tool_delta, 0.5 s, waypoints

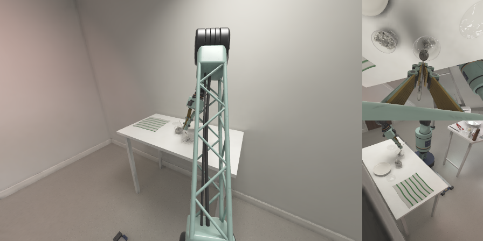R 36 428 869, -37 90 -22, 50 0 -86, 6. Base. Camera 1474, 0 39 92, 100 0 0

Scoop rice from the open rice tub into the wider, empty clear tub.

R533500488501454500494 B500500500
